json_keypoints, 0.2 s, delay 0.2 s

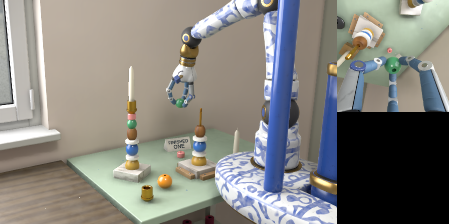R 467 81 263, 21 2 -98, 98 8 21, 32, tips 0 -24 146, 20 12 146, -21 12 146. Base. Camera -719 966 613, 79 -55 -26, -57 -82 1
{"arm": {"points": [442.4, 78.9, 380.4, 441.8, 78.6, 257.6, 492.5, 82.7, 268.3], "thumb": [0.0, -24.2, 146.0], "index": [20.0, 11.8, 145.8], "middle": [-21.4, 12.1, 146.0]}, "base": [0.0, 0.0, 0.000]}

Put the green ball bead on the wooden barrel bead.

{"arm": {"points": [376.3, 45.7, 407.3, 381.7, 46.1, 286.0, 417.9, 49.1, 293.3], "thumb": [0.0, -12.4, 141.2], "index": [5.4, 3.8, 139.0], "middle": [-5.5, 2.4, 138.3]}, "base": [-0.1, 0.0, 0.000]}
